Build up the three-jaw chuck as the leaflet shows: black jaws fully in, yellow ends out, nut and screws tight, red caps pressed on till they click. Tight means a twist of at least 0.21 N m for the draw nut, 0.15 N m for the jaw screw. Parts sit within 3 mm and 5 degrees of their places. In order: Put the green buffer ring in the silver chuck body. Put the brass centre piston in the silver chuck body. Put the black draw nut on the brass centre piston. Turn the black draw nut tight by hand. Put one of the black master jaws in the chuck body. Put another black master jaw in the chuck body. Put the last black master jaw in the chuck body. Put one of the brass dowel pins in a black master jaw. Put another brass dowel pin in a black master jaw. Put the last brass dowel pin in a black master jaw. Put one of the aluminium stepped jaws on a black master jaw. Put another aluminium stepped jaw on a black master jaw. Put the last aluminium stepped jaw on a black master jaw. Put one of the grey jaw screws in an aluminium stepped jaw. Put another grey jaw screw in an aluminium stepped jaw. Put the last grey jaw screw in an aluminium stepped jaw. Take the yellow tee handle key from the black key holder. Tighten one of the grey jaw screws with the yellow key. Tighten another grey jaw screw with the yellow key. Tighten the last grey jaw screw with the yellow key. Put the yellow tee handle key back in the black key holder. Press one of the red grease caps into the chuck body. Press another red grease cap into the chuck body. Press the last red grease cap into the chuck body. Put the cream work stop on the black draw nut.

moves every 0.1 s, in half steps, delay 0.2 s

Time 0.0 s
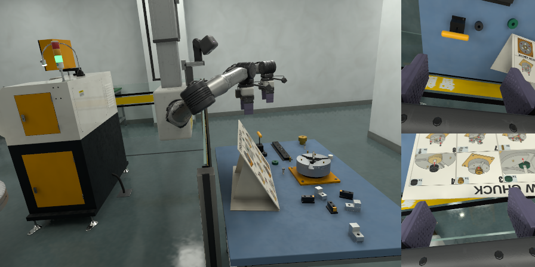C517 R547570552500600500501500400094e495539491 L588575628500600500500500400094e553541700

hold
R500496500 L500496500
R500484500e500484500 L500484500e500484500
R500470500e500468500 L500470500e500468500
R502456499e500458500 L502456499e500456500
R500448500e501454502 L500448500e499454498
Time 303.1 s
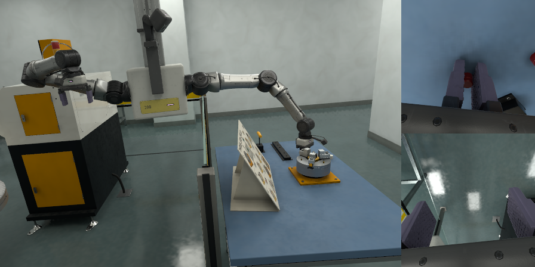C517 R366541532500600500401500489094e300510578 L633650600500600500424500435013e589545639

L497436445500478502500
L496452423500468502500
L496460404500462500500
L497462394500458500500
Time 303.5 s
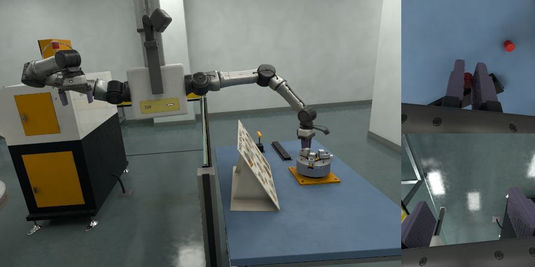C517 R366542532500600500401500489094e300510578 L633636592500600500432500427013e589542640

L497464392500456500500
L496464396500458500500
L496470413500464498500
L496482433500472498500
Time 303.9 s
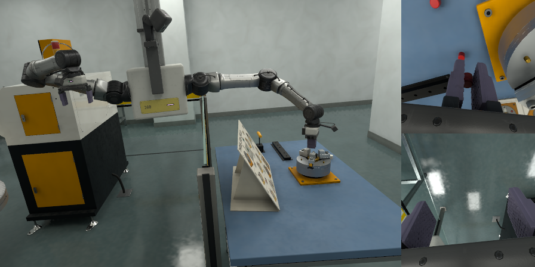C517 R366542532500600500401500489094e300510578 L632628570499600500457500410013e589550629

L499504459500484500500
L499520480500492500500
L500518492
hold
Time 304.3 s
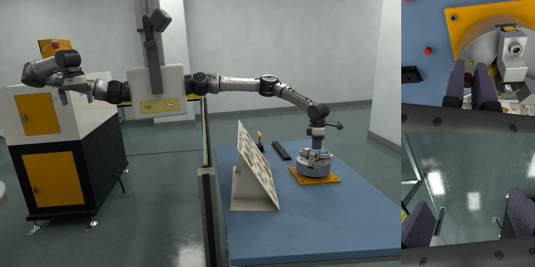C517 R366542532500600500401500488094e300510578 L631626557499600500473500404013e588555622

L500500500
hold
hold
hold
L500502500
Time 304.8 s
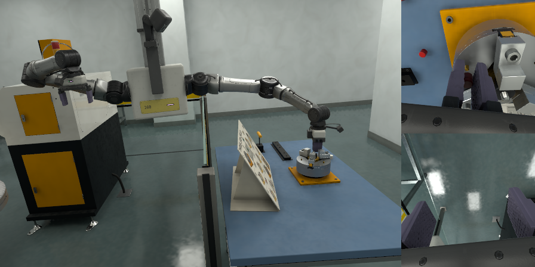C517 R366542532500600500401500489094e300510578 L631628557500600500474500403013e588555621

L500506500
L498510500
L498510500
L500510500
L500512500
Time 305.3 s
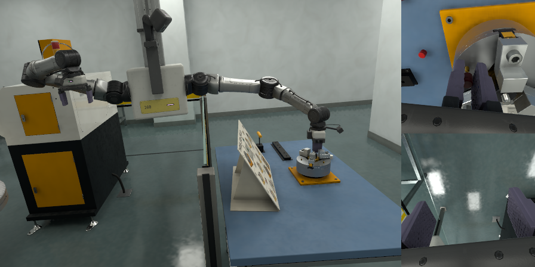C517 R366542532500600500401500489094e300510578 L631629557500600500474500403013e588556621

L500512500
L500512502
L500512502
L500512500
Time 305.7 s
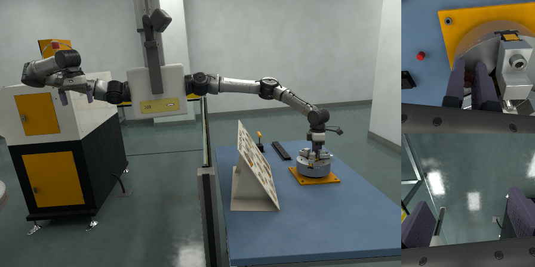C517 R366542532500600500401500489094e300510578 L631631557500600500474500403013e588557620

L500512500e500498492
L500512500
hold
hold
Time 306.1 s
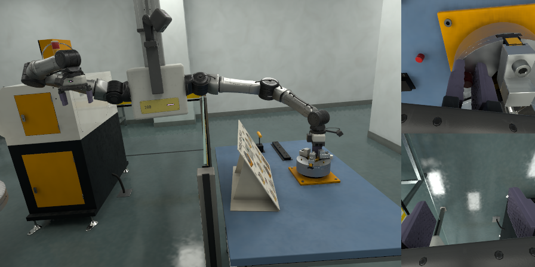C517 R366542532500600500401500489094e300510578 L631633557499600500474500403013e588557620

L500504500
L500498500
L500496500
hold
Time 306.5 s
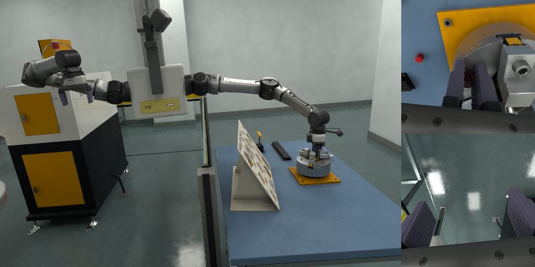C517 R366542532500600500401500489094e300510578 L631633557500600500474500403013e588557619

hold
L500500500
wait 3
L500500500500500500510
L500500500500500500508
hold
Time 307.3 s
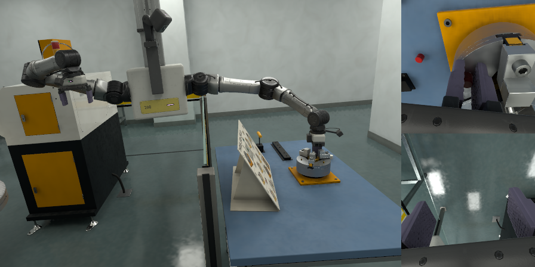C517 R366541532500600500401500489094e300510578 L631633557500600500474500403013e588556619

hold
hold
hold
hold
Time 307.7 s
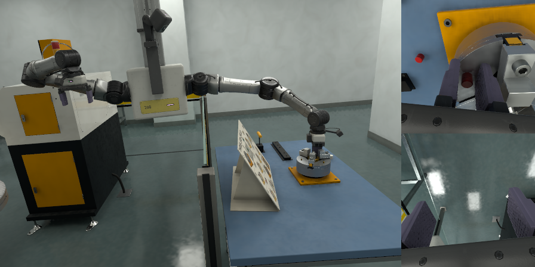C517 R366542532500600500401500489094e300510578 L631633557500600500474500403023e588556619

hold
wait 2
L500474500500500500509
L500448502500502500500
L499436513500510500500
